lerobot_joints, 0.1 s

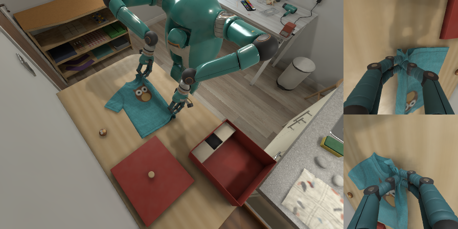R joints 104 38 -91 115 -105 79 114, 417 -29 52, 35 -8 -93, -91 20 -36, 0, tips 0 -9 146, 12 4 147, -12 5 147. L joints 108 80 -113 115 -95 48 45, 479 287 52, 33 -7 -94, 92 -20 34, 0, tips 0 10 146, 12 -4 146, -12 -5 146. Torso joints 486. Base. Camera 821 573 799, -37 -32 -87, -68 74 1
{"right_j1.pos": 104.4, "right_j2.pos": 37.7, "right_j3.pos": -91.3, "right_j4.pos": 114.6, "right_j5.pos": -104.8, "right_j6.pos": 79.3, "right_j7.pos": 113.7, "right_grip.pos": 0, "right_thumb_x.pos": 0.0, "right_thumb_y.pos": -9.2, "right_thumb_z.pos": 145.6, "right_index_x.pos": 11.5, "right_index_y.pos": 3.7, "right_index_z.pos": 146.8, "right_middle_x.pos": -11.5, "right_middle_y.pos": 4.7, "right_middle_z.pos": 146.7, "left_j1.pos": 108.1, "left_j2.pos": 80.3, "left_j3.pos": -113.2, "left_j4.pos": 114.7, "left_j5.pos": -94.8, "left_j6.pos": 47.7, "left_j7.pos": 45.3, "left_grip.pos": 0, "left_thumb_x.pos": 0.0, "left_thumb_y.pos": 10.1, "left_thumb_z.pos": 145.5, "left_index_x.pos": 11.5, "left_index_y.pos": -4.0, "left_index_z.pos": 146.3, "left_middle_x.pos": -11.5, "left_middle_y.pos": -4.7, "left_middle_z.pos": 146.0, "t1.pos": 486.2, "forward.pos": 0.0, "left.pos": 0.0, "turn_left.pos": 0.0}

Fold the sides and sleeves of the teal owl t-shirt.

{"right_j1.pos": 103.9, "right_j2.pos": 36.3, "right_j3.pos": -92.1, "right_j4.pos": 116.5, "right_j5.pos": -106.7, "right_j6.pos": 80.1, "right_j7.pos": 117.1, "right_grip.pos": 0, "right_thumb_x.pos": 0.0, "right_thumb_y.pos": 17.5, "right_thumb_z.pos": 129.5, "right_index_x.pos": 11.5, "right_index_y.pos": -17.5, "right_index_z.pos": 134.8, "right_middle_x.pos": -11.5, "right_middle_y.pos": -15.8, "right_middle_z.pos": 135.1, "left_j1.pos": 107.0, "left_j2.pos": 82.0, "left_j3.pos": -113.8, "left_j4.pos": 117.7, "left_j5.pos": -98.6, "left_j6.pos": 46.5, "left_j7.pos": 48.0, "left_grip.pos": 0, "left_thumb_x.pos": 0.0, "left_thumb_y.pos": -15.8, "left_thumb_z.pos": 130.3, "left_index_x.pos": 11.5, "left_index_y.pos": 15.7, "left_index_z.pos": 135.8, "left_middle_x.pos": -11.5, "left_middle_y.pos": 14.3, "left_middle_z.pos": 135.8, "t1.pos": 486.2, "forward.pos": 0.0, "left.pos": 0.0, "turn_left.pos": 0.0}
